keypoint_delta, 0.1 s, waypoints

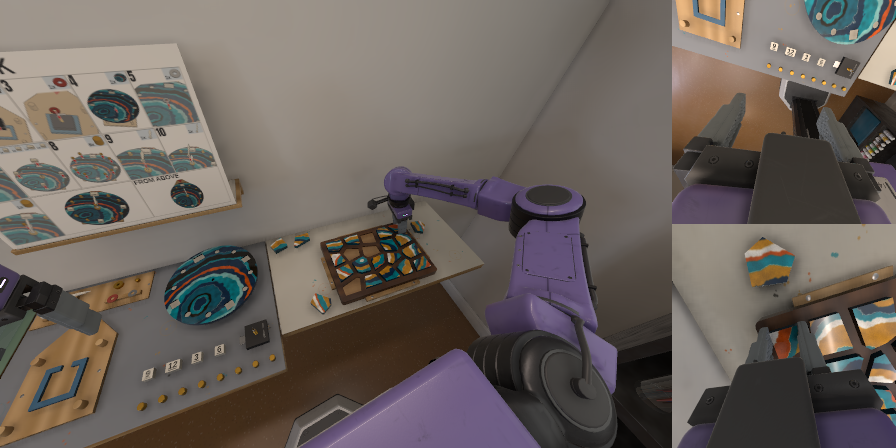R 231 592 555, 22 97 5, 21 0 -98, 35. L -388 318 93, 0 100 0, 90 0 43, 94. Base. Camera 630, 0 72 69, 100 0 0

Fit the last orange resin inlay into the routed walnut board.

R501500500497500504499500496 L500500500 B500500500
